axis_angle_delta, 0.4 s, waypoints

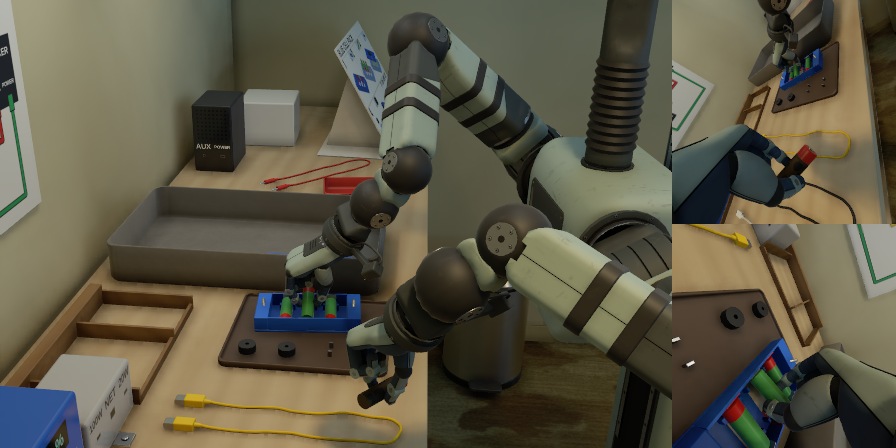R 458 -62 39, -2 -24 -97, 100 -7 0, 5, tips 13 27 104, 14 52 105, 5 38 53, -9 36 47. L 380 268 111, 0 0 -100, -64 77 0, 5, tips 13 -27 104, 13 -52 105, 5 -38 53, -8 -37 47. Base. Camera 470 987 630, -5 -91 -40, -100 5 1

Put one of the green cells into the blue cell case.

right position: 0.0 0.0 -0.4; rotation: 1.00 -0.04 0.00 6.8; gripper: 0.0; thumb: 0.3 1.6 -0.6; index: 0.2 -1.4 -0.5; middle: 0.0 0.0 0.0; ring: 0.0 -0.1 0.1
left position: 0.0 -0.1 0.0; rotation: 0.09 -0.86 0.50 0.4; gripper: 0.0; thumb: 0.2 -1.6 -0.6; index: 0.2 1.4 -0.5; middle: 0.0 0.1 0.1; ring: 0.0 0.0 0.0
base: 0.0 0.0 0.0
